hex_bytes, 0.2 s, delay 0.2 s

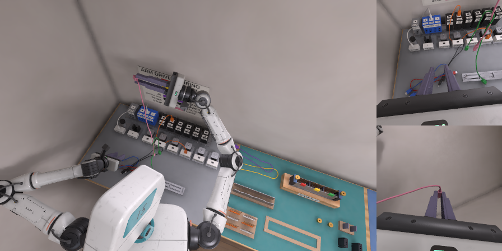R -171 604 561, -96 -21 20, 28 -86 42, 11. L -337 1055 429, 16 82 55, 95 1 -30, 30. Base. Camera 1274, 2 86 51, 100 -3 0

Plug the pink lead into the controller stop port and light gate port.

800800800800800800FFE813A218E973980B90CC41800800800
